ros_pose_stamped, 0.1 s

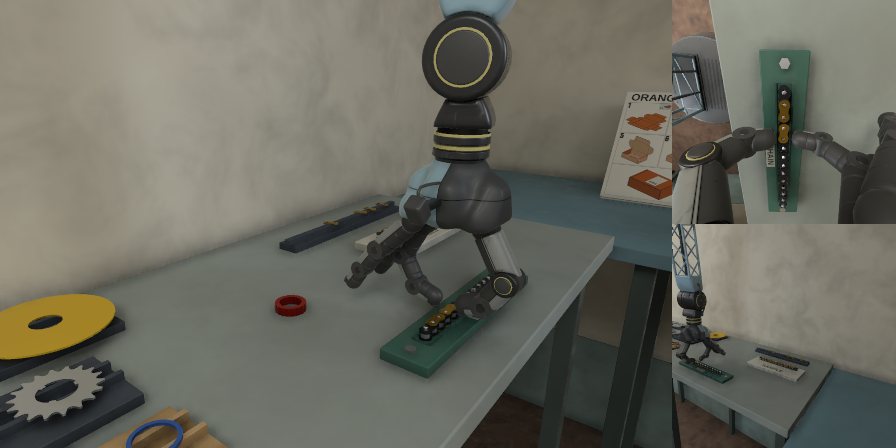R 477 49 894, 0 1 -100, 100 2 0, 18, tips 0 -22 158, 30 120 160, 0 20 160, -30 122 159. Camera 221 524 1159, 65 -70 -30, -74 -68 0
pose: {position: {x: 0.4767, y: 0.0486, z: 0.8941}, orientation: {x: -0.699, y: -0.715, z: -0.004, w: 0.001}}
gripper: {position: 0.0182}
thumb: {thumb_x: 0.0000, thumb_y: -0.0218, thumb_z: 0.1577}
index: {index_x: 0.0303, index_y: 0.1203, index_z: 0.1603}
middle: {middle_x: 0.0000, middle_y: 0.0197, middle_z: 0.1604}
ring: {ring_x: -0.0303, ring_y: 0.1220, ring_z: 0.1594}

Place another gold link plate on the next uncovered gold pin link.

pose: {position: {x: 0.4894, y: 0.0416, z: 0.9131}, orientation: {x: -0.673, y: -0.740, z: -0.004, w: 0.001}}
gripper: {position: 0.0193}
thumb: {thumb_x: 0.0000, thumb_y: -0.0225, thumb_z: 0.1578}
index: {index_x: 0.0303, index_y: 0.1242, index_z: 0.1572}
middle: {middle_x: 0.0000, middle_y: 0.0202, middle_z: 0.1604}
ring: {ring_x: -0.0303, ring_y: 0.1237, ring_z: 0.1579}
